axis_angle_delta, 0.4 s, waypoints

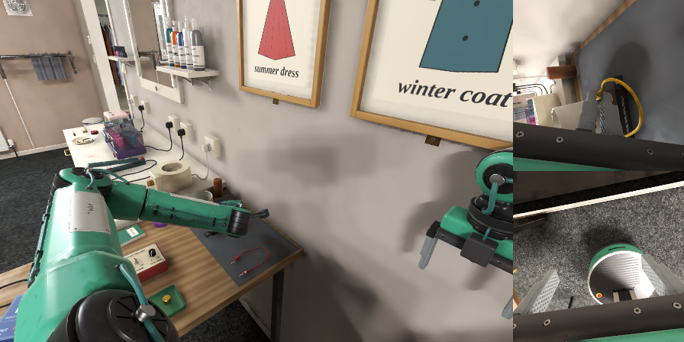R 570 98 267, 0 0 -100, 0 -100 0, 110. L 506 719 72, 40 75 -53, -33 -42 -85, 7. Camera 111 75 632, 55 70 -45, 79 -62 0

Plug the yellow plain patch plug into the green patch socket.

right position: 0.0 0.0 0.0; rotation: 0.71 -0.70 0.01 0.1
left position: -0.4 0.8 0.7; rotation: -0.31 -0.62 0.72 27.1; gripper: 0.0
